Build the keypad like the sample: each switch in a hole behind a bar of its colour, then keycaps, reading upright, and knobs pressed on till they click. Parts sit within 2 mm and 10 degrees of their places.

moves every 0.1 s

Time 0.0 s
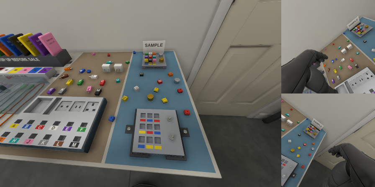C548 R537502272500600500511500599096t515488623i521606624m504606625r487607622l472604602e599497236 L436499292500600500489500401096t515512623i521394624m504394625r487393622l472396602e384508249 E507523

R501499499 L501499499
R500496498 L500496498
R500491496501500500500e500493498 L500490496501500500500e500492498
R500483495e500485496 L500482495e499485496
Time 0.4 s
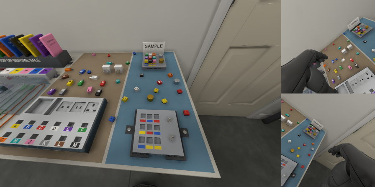C548 R537502273500600500511500599096t515488623i521606624m504606625r487607622l472604602e599498237 L436499293500600500489500401096t515512623i521394624m504394625r487393622l472396602e385509249 E507523

R500476494e500479495 L501476494e499478495
R500473495501500500500e498478497 L501473495501500500500e501477498
R500471498e496478499 L501470498e505476501
R501473500e497479499 L500472500e505477501
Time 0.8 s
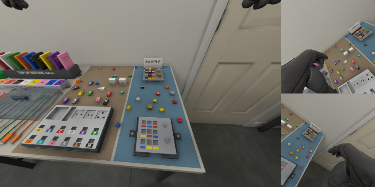C543 R538505281500600502511498599096t515488623i521606624m504606625r487607622l472604602e599503244 L437502301500600502489502401096t515512623i521394624m504394625r487393622l472396602e386514258 E507523

R501478500e499481499 L500478500e502480500
R501479499e500481498 L500479499e500480498
R501478499e499479497 L501477498e501479498
R501477499e499479497 L501476498e502478498
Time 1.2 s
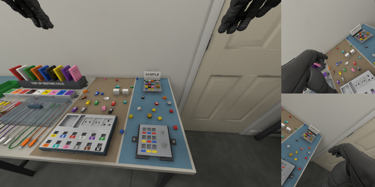C539 R539511290500600501512499599096t515488623i521606624m504606625r487607622l472604602e599509252 L438507310500600502489502401096t515512623i521394624m504394625r487393622l472396602e388520267 E507523

R501477499e498480498 L501477500e502479498
R500477500e498480498 L501477501e502479498
R500476500e497480498 L501477501e503478499
R501477500e498480497 L501477500e503479498
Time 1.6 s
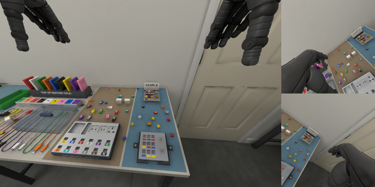C535 R540515298500600501512499599096t515488623i521606624m504606625r487607622l472604602e599513259 L439511318500600501488501401096t515512623i521394624m504394625r487393622l472396602e390523274 E507523

R501479500e498481497 L501479500e503480498
R501480501e498482498 L501479500e503481499
R501478501500500500500e497481498 L501478501500500500500e503480499
R501479501e498482498 L501479501e503480498
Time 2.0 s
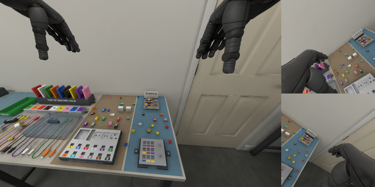C532 R541519307500600501512499599096t515488623i521606624m504606625r487607622l472604602e599518266 L440515328500600501488501401096t515512623i521394624m504394625r487393622l472396602e392528282 E507523

R501481501499500500500e498483498 L501481501499500500500e503481498
R501485501e499484498 L501484501e501483498
R501490501e501488499 L501490501e499488498
R501496501 L500496501
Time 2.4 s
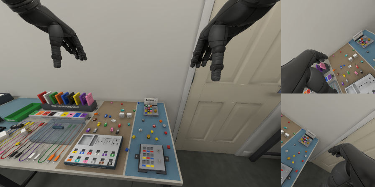C529 R542523314500600500512500599096t515488623i521606624m504606625r487607622l472604602e600522271 L441520334500600500488500401096t515512623i521394624m504394625r487393622l472396602e393531286 E507523

hold
hold
hold
hold
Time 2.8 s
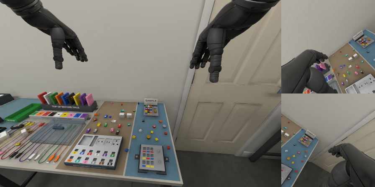C530 R542524314500600500512500599096t515488623i521606624m504606625r487607622l472604602e600522271 L441520334500600500488500401096t515512623i521394624m504394625r487393622l472396602e393531286 E507523

L501498497
E510508
E535526
E567550
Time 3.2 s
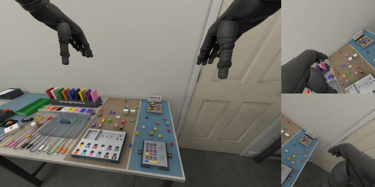C533 R548522311500600500519500598096t515488623i521606624m504606625r487607622l472604602e603520264 L449519338500600500481500402096t515512623i521394624m504394625r487393622l472396602e398530294 E511526

E593569
E602575
E588565
E558542
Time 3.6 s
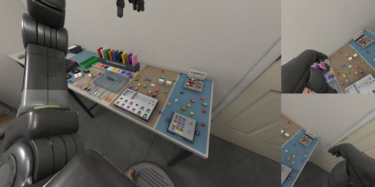C548 R577516286500600500556500583096t515488623i521606624m504606625r487607622l472604602e609514222 L496513350500600500445500417096t515512623i521394624m504394625r487393622l472396602e432524329 E534543

hold
hold
hold
hold
hold
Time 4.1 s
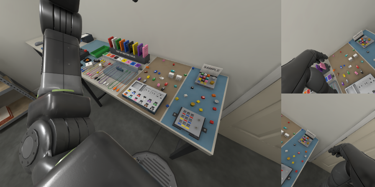C551 R581515282500600500561500579096t515488623i521606624m504606625r487607622l472604602e609513215 L505512351500600500439500421096t515512623i521394624m504394625r487393622l472396602e439523334 E537546

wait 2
Li499500500m500507500r500502500
Li497500500m500533494r500520501l501508504
Li495500500m501556473r501552487l503537506
Li495500500m502552456r502563458l507561486
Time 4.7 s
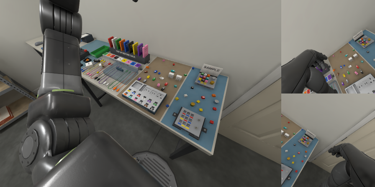C551 R581515282500600500561500579096t515488623i521606624m504606625r487607622l472604602e609513215 L505512351500600500439500421080t515512623i517395624m505439611r488430618l473418609e439523334 E537546

Lm502530459r502544447l507556457
Lm501509477r502516459l505529452
Lm501502492r501502485l501505470
Lm500501495r500500498l500499492
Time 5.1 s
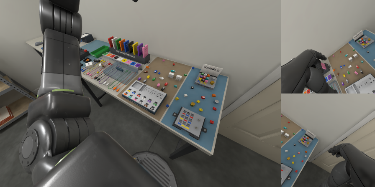C551 R581515282500600500561500579096t515488623i521606624m504606625r487607622l472604602e609513215 L505512351500600500439500421072t515512623i515395624m506456578r490460570l479462561e439523334 E537546

Lm500500496r500500498l500500498
Lr500499497
hold
Lt500498501i500508502r500500498l500499499
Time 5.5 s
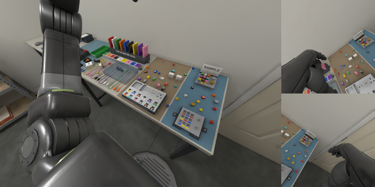C551 R581515282500600500561500579096t515488623i521606624m504606625r487607622l472604602e609513215 L505512351500600500439500421072t515512623i515395624m506456575r490459567l479462560e439523334 E537546

L501502500t500493502i500513502
L502506502500500501500t500488501i500516497e497501500
L504514506499499501500t500487501i500512494e492502499
L505520510t500490500i500511487e489504499
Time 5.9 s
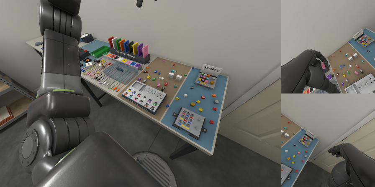C551 R581515282500600500561500579096t515488623i521606624m504606625r487607622l472604602e609513215 L506516352499600499440499420050t515499626i515413621m506456575r490460566l478461560e438523334 E537546

L506528514499498500500i501511485e487508500
L508533517499498501500t500499498i501511489
L510540519498498501500t500495493i501510494
L512545522498498501500t500490486i501509499
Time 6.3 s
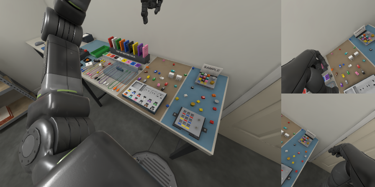C551 R581515282500600500561500579096t515488623i521606624m504606625r487607622l472604602e609513215 L509531360498600497442496419037t516493622i516427608m506456575r490460566l478461560e434528335 E537546

L511547523499498501500t501489483i501505500
L511546523499498501500t501490487i501505500
L511547522499498501500t501491494i500504500e499519505
L512547523498498501500t501490498i500504500
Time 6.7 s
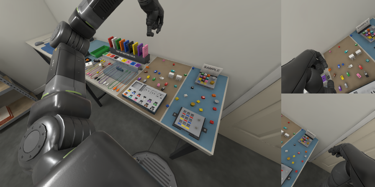C551 R581515281500600500561500579096t515488623i521606624m504606625r487607622l472604602e609513215 L514550370496600495444493417020t516480607i517433608m506456575r490460566l478461560e434537338 E537546

L511547523498498501500i500501500
L512547523499498501500t500499499i501503499m500500498r500500498l501500499
L512547523499497501500t500501500i500501500m500500499r500500499l501500500
L512547522499497501500t500498500m500500501r500501500
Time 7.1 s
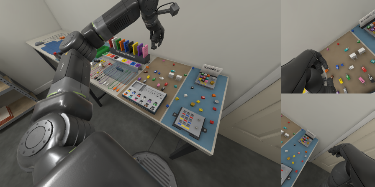C551 R581515282500600500561500579096t515488623i521606624m504606625r487607622l472604602e609513215 L518567378495600492446491416015t517476606i518436607m506456573r490460565l479461559e437544340 E537546

L511548522499498501500m500500501r500500501
L511547522499498501500t501495500
L511547522498498500500t500499499i500502499
L511547521499498500500t500498499i500503499m500500497r500500497l500500498
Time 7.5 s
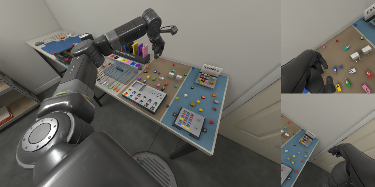C551 R581515281500600500561500579096t515488623i521606624m504606625r487607622l472604602e609513215 L523589388494599489449487415011t517472606i518436608m506456574r490460566l479461560e442552341 E537546

L510548521499498501500t500501500i500501500m500500501r499500500l499500500
L510547520499498501500t500499500i500499500m500500501r500500501l500500501e519516502
L509542517499498501500l500500501e519514501
L508537515t500499500i500499500e518514501
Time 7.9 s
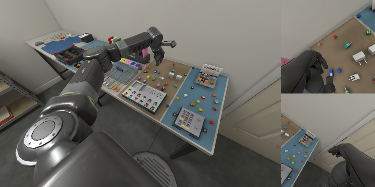C551 R581515281500600500561500579096t515488623i521606624m504606625r487607622l472604602e609513215 L527608396492599486452484414010t517471606i518435608m506457574r490460566l479461560e449559342 E537546

L506530511500499500500e515513500
L504525508500499500500
L502517504
L501513501
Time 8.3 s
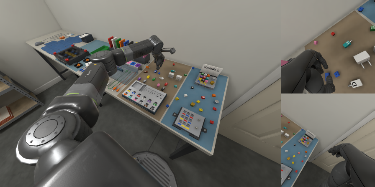C551 R581515281500600500561500579096t515488623i521606624m504606625r487607622l472604602e608513215 L529618399492599486452484413010t517471606i518435608m506457574r490460567l479461560e454564342 E537546

L500507500
hold
hold
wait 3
L500497498
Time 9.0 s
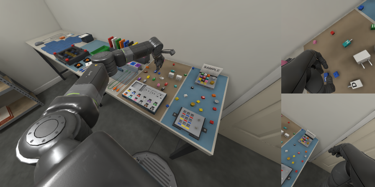C551 R581515281500600500561500579096t515488623i521606624m504606625r487607622l472604602e609513215 L529619400492599486453484413010t517471606i518435608m506457574r490460567l479461560e454565342 E537546

hold
hold
L499498499
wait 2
L500496498
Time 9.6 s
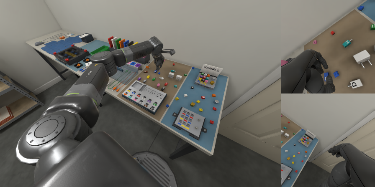C551 R581515281500600500561500579096t515488623i521606624m504606625r487607622l472604602e609513215 L529619400492599486453484413010t517471606i518435608m506457574r490460567l479461560e454564342 E537546

hold
L501507496
L502520494
L502524495
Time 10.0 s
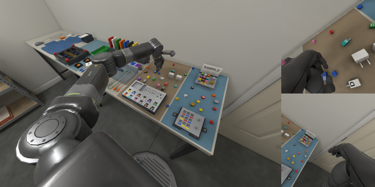C551 R581515281500600500561500579096t515488623i521606624m504606625r487607622l472604602e609513215 L529622398492599486453484413010t517471606i518435608m506457574r490460567l479461560e454566342 E537546

L501518497
L500512498
L500508498
hold
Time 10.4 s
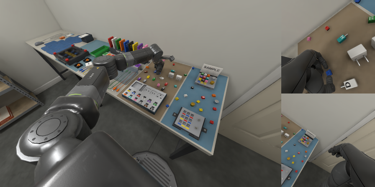C551 R581515281500600500561500579096t515488623i521606624m504606625r487607622l472604602e608513215 L529628398492599486453484413010t517471606i518435608m506457574r490460567l479461560e454569341 E537546

hold
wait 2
L499499500
L499500500
L499501500
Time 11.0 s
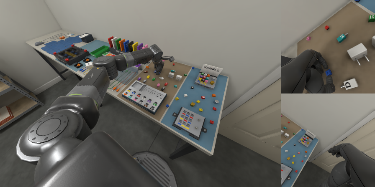C551 R581515281500600500561500579096t515488623i521606624m504606625r487607622l472604602e609513215 L529629398492599486453484413010t517471606i518435608m506457574r490460567l479461560e454569341 E537546

hold
L500500500
L500500500
L499501499
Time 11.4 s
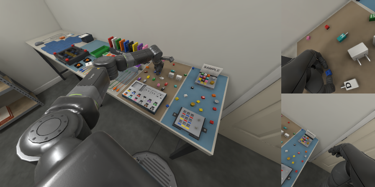C551 R581515281500600500561500579096t515488623i521606624m504606625r487607622l472604602e609513215 L529630399492599486453484413010t517471606i518435608m506457574r490460567l479461560e455570341 E537546

L499501499
L499501499
L500498499
hold
hold
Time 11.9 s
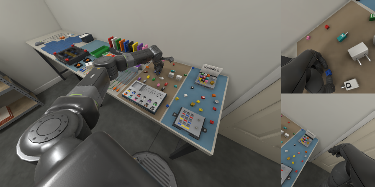C551 R581515281500600500561500579096t515488623i521606624m504606625r487607622l472604602e608513215 L529630399492599486453484413010t517471606i518435608m506457574r490460567l479461560e455570341 E537546

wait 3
L500499498
L500500499
L500501499
L499501499
L499502499
L500499499
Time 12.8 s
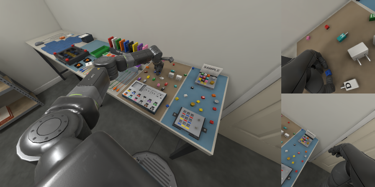C551 R581515281500600500561500579096t515488623i521606624m504606625r487607622l472604602e609513215 L529630399493599486453485413010t517471606i518436607m506457574r490460567l479461560e455570341 E537546

Li499499501
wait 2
Li499498501
hold
Li499498501
L500497498
hold
L500497499i499499501
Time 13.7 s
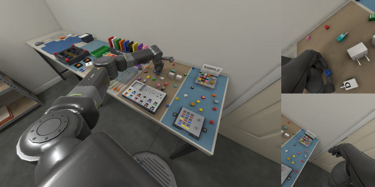C551 R581515281500600500561500579096t515488623i521606624m504606625r487607622l472604602e609513215 L529630398492599486453484413011t517471606i517434608m506456574r490460567l479461560e455570341 E537546

Li500501500
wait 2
Lt501496500i501505499
Li501506499
Lt500496500
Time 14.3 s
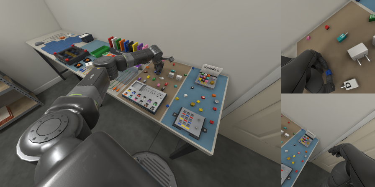C551 R581515281500600500561500579096t515488623i521606624m504606625r487607622l472604602e608513215 L529629398492599486453484413006t518469606i518438608m506457574r490460567l479461560e455570341 E537546

Li501505500
Li500505500
Lt500502500i500501500r500500499
Lt501499498i500501498m500500497r500500497l500500498
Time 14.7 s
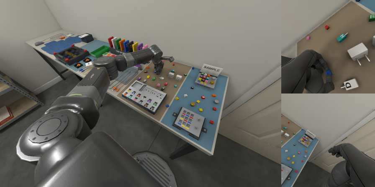C551 R581515281500600500561500579096t515488623i521606624m504606625r487607622l472604602e608513215 L529629398492599486453484413004t517468607i518442608m506457574r490460567l479461560e455570341 E537546

hold
Lt501496499i501503499m500500497r500500497l501500497
Lm500500497r500500497
Lm500500497r500500497l501499498
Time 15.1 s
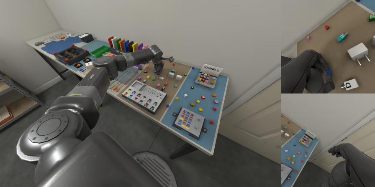C551 R581515281500600500561500579096t515488623i521606624m504606625r487607622l472604602e609513215 L529629398492599486453484413004t518467606i519441608m506456571r490460563l479461557e455570341 E537546

Lt500497499m500500497r500500497l500500498
Lm500500497r500499498l500500498
hold
hold
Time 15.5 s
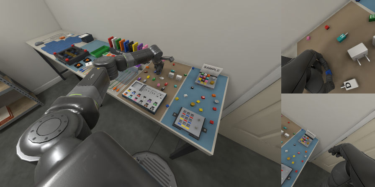C551 R581515281500600500561500579096t515488623i521606624m504606625r487607622l472604602e609513215 L529629398492599486453484413003t518467607i519441608m506456567r490459560l479460554e455570341 E537546

L500498499r499499499l500499499
L500497499
L500496499
L500493498
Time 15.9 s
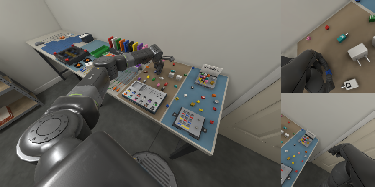C551 R581515281500600500561500579096t515488623i521606624m504606625r487607622l472604602e608513215 L529629398492599486453484413003t518467607i519441608m506456567r490459559l478459554e455569341 E537546

L500488496
L501481486500501500500
L503476473
L506474455500502500500
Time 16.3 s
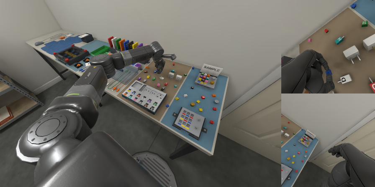C551 R581515281500600500561500579096t515488623i521606624m504606625r487607622l472604602e608513215 L530622391492599486452484414003t518467607i519441608m506456567r490459559l478459554e451567341 E537546

L509476440
L509482432499502500500e487492500
L510486429499502500500
L510490429499502501500
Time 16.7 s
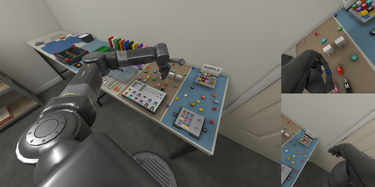C551 R581515281500600500561500579096t515488623i521606624m504606625r487607622l472604602e609513215 L533615365493599487449485415003t518467607i519441608m506456567r490459559l478459554e445564342 E537546

L510492427499502501500
L510495427499502501500
L510497427499502500500e519500501
L510499428499502500500
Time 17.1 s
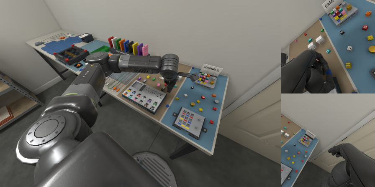C551 R581515281500600500561500579096t515488623i521606624m504606625r487607622l472604602e609513215 L537613340492599487448485416003t518467607i519441608m506456567r490459559l478459554e450564342 E537546

L510500429499502500500
L510503428499502501500
L510506429500502501500
L508509437500502500500e544509493
